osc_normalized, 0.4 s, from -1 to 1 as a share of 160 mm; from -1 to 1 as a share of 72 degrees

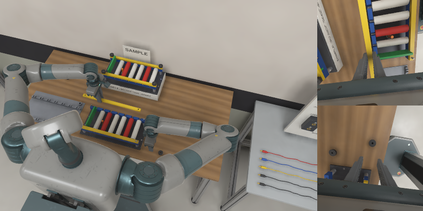R 388 -159 888, 0 0 -100, -100 -1 0, 44. L 554 208 949, 1 0 -100, -100 1 -1, 15. Base. Camera -144 -332 2235, 50 13 -86, 28 -96 1

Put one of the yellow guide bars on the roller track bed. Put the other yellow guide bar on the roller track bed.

[-0.004, -0.203, -0.167, 0.001, 0.001, -0.001, 0.31, -0.168, -0.148, -0.121, 0.002, 0.002, 0.004, 1.00, 0.000, 0.000, 0.000]
